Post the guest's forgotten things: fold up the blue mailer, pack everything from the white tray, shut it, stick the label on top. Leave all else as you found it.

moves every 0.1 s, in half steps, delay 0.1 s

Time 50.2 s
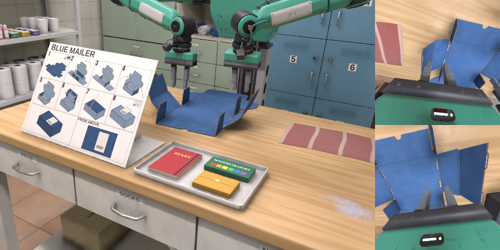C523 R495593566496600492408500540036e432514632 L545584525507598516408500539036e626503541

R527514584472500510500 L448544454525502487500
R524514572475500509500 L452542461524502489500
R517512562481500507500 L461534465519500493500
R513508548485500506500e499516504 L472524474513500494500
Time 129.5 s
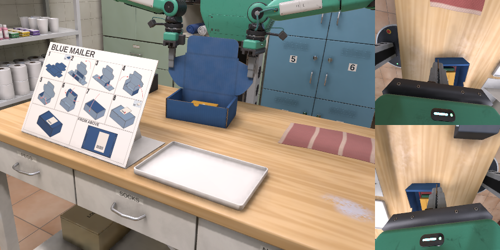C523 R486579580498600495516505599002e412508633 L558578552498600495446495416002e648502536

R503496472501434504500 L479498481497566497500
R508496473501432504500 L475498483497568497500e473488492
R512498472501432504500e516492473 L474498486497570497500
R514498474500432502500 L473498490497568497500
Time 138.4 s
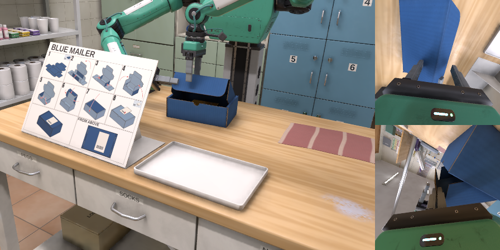C523 R494584545594500465527564572002e416557649 L506580545497600492465491407073e591484538

R497482488437500522500
R500484492447500519500
R501488496466502513500
R502492500483502506500
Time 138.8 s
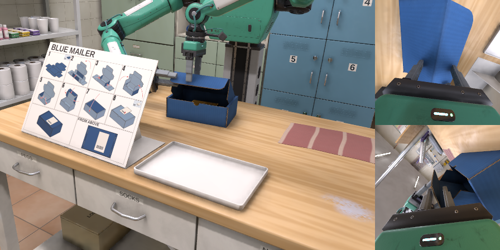C523 R492581542594500465515590541028e417558649 L506580544497600492465491407073e591484538

R502496501492500502500
hold
hold
hold
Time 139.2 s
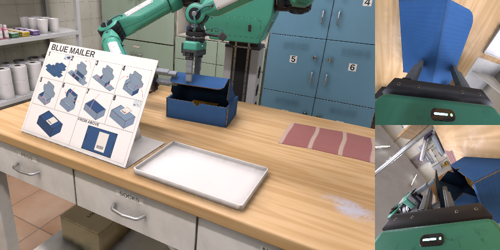C523 R492580542594500465513593533028e417559649 L506580544497600491465491407073e591484538

hold
hold
R504498501
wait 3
R469498516
R438500534499500504500
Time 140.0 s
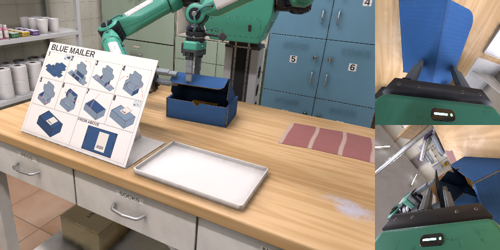C523 R493580542594500465513593533028e417559649 L506580544497600491465491407073e591484538

R434508558496498517500
R450516574494494534500
R476526580492492549500
R501530578489492556500
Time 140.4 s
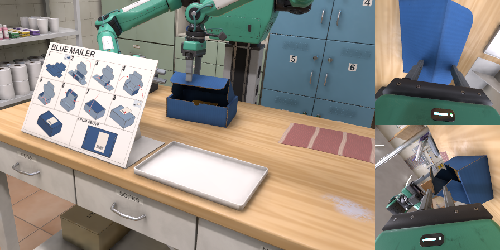C523 R481582553594511466500595531028e411553660 L506580544497600491465491407073e591484538

R515532579488490559500
R520532580490490558500
R539532581491492548500
R559530582493494531472e490468519
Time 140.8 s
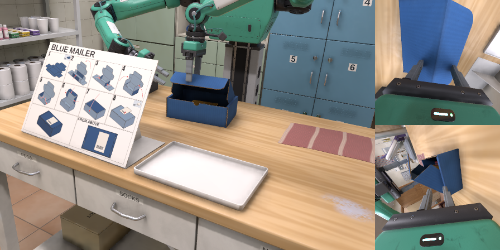C523 R482589569583546470459588524028e404539670 L506580545497600492465491407073e591484538

R580530573498496515500
R592532554
R596540515
R595544483
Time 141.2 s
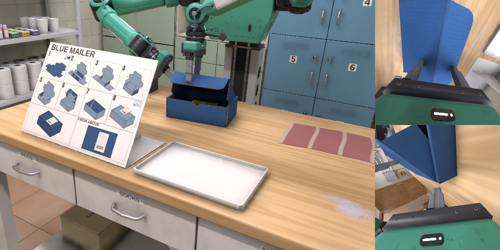C523 R498596584577557470446582520000e404536671 L506580545497600491465491407073e591484538

R569536464
R538522464
R515510478
hold
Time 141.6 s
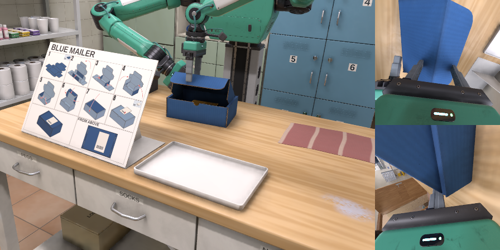C523 R512604578577557471447582520000e408543656 L507580544497600492465491407073e591484538

hold
hold
L504514509506502499507
L506526515512502497500
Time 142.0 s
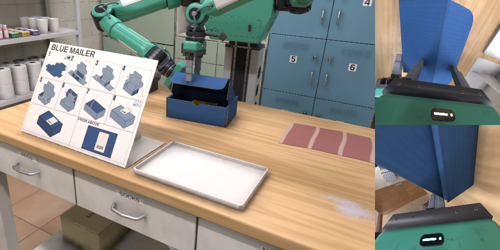C523 R513604577577557471447582520000e408543655 L507580545497600492465491407074e591484538

L506524517516500496494
L506514515517500494490
L505512513517500494500
L505516513515500494493
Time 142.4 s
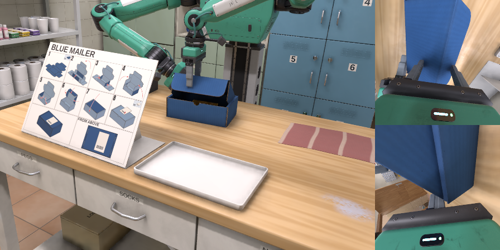C523 R513604577577557471447582520000e408543655 L507585547501600503465503407071e591490536

L505512513516500496500
L507510513514500497494
L505508511511500495500e496514499
L505510511511500495500
